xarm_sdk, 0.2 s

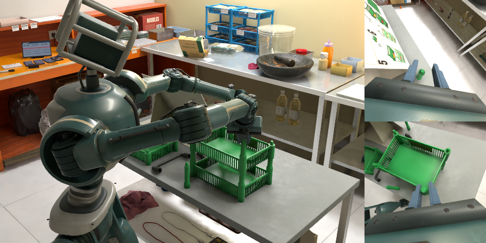R 476 195 1099, 1 58 -82, 100 -2 0, 18. L 420 711 980, -17 74 -65, 97 23 1, 37. Base. Camera 465 -1106 1726, -14 91 -40, 99 15 -1
right.set_servo_cartesian([476.2, 194.9, 1098.7, 179.8, -35.3, 89.0])
right.set_gripper_position(139)
left.set_servo_cartesian([420.1, 711.3, 979.7, 179.5, -49.4, 103.5])
left.set_gripper_position(284)
base.move(0.0, 0.0, 0.0)

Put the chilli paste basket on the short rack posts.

right.set_servo_cartesian([476.2, 195.2, 1097.9, 179.8, -35.0, 88.9])
right.set_gripper_position(2)
left.set_servo_cartesian([420.0, 711.4, 980.1, 179.5, -49.4, 103.5])
base.move(-0.2, 0.0, 0.0)
